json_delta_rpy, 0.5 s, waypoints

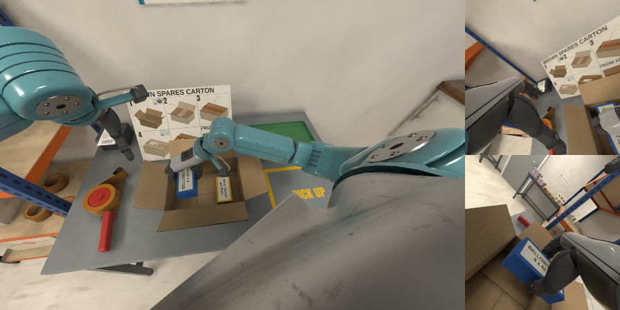R 422 -94 155, 11 8 -99, 49 87 13, 53, tips 15 11 124, 22 78 125, 5 79 125. L 473 -2 356, 0 0 -100, -100 0 0, 96, tips 15 12 123, 21 -106 124, 4 -106 125. Base. Head -37 53. Camera 105 -45 645, 48 -37 -79, -60 -80 0

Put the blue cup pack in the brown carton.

{"right": {"position": {"x": 5.0, "y": 9.5, "z": -101.2}, "rotation": {"roll": 0.0, "pitch": 0.0, "yaw": -0.5}, "grip": 0.40, "thumb": {"thumb_x": 0.7, "thumb_y": 28.0, "thumb_z": -5.0}, "index": {"index_x": -0.7, "index_y": -16.0, "index_z": -2.9}, "middle": {"middle_x": -0.6, "middle_y": -12.0, "middle_z": -2.3}}, "left": {"position": {"x": 0.0, "y": 0.1, "z": 0.0}}, "base": {"forward": 0.1, "left": 0.2, "turn_left": 0.0}}
